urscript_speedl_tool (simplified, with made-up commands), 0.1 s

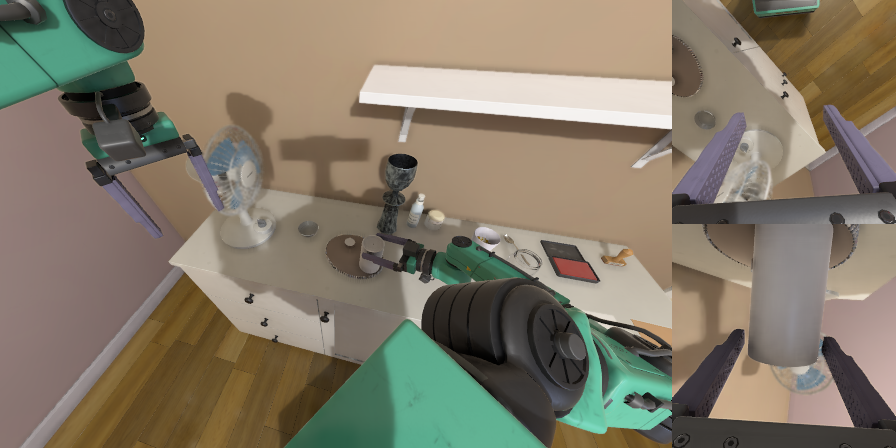R 113 538 415, -80 27 54, -56 0 -83, 80. L -229 241 247, 0 100 0, -76 0 -65, 80. Camera 1478, 0 73 69, 100 0 0

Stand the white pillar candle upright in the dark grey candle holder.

right: speedl(in_tool([0.021, 0.004, 0.020, -0.05, -0.01, 0.00]), a=5)
right: rq_move(0)
left: speedl(in_tool([0.000, 0.000, 0.000, 0.00, 0.00, 0.00]), a=5)
left: rq_move(0)
